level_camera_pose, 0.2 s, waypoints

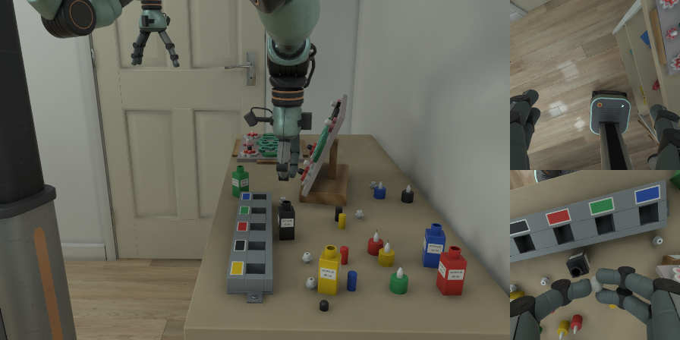R 60 305 817, 0 100 0, 21 0 98, 3, tips 0 -12 128, 12 9 130, -12 8 130. L -304 133 1385, 0 100 0, 90 0 -44, 126, tips 0 75 145, 12 -74 147, -12 -74 147. Base. Camera 420, 0 33 94, 100 0 0
R515576454500600500521500598003t500500500i500500500m500500500 L424533596500600500590500456126t500500500i500500500m500500500 B500500500

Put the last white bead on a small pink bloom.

R515576454500600500521500598000t500503499i500496498m500497499 B551527526
